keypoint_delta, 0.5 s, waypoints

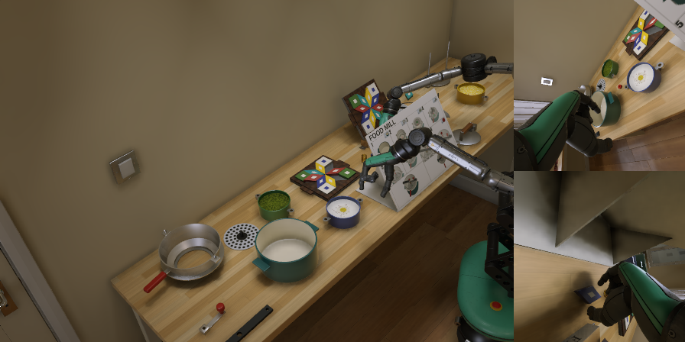R 366 1214 1689, -47 88 -2, 5 0 -100, 28, tips 15 17 124, 15 77 125, 6 44 74, -10 40 66, -21 39 60. L 235 998 1173, -27 89 -36, 80 0 -60, 36, tips 15 -12 124, 15 -81 126, 6 -44 74, -10 -40 66, -21 -39 60. Base. Camera 1245, -7 60 80, 99 12 0

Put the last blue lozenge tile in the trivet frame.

R499515499500499493499499510t500507499i500493499r500500499 L500500500503500497496500503t500501500i500500500m500500500r500500500l501500499 B500500500
